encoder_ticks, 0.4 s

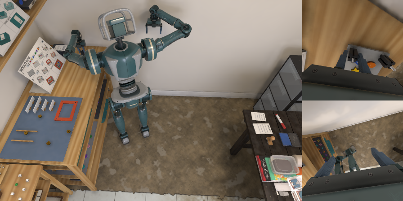R joints 147 80 -125 121 -71 103 -117, 331 -357 287, 1 1 -100, -39 -92 -1, 110. L joints 66 31 -61 56 -116 91 9, 593 294 46, 0 0 -100, -17 -99 0, 32. Torso joints 390. Base. Camera -1120 189 1402, 55 -20 -81, -34 -94 0
3722,2962,628,3429,1236,3224,722,110,2794,2401,1355,2680,728,3082,2152,32,390,0,0,2048

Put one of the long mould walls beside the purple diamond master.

3722,2962,628,3429,1236,3224,722,110,2816,2413,1360,2705,738,3115,2162,32,390,0,0,2048
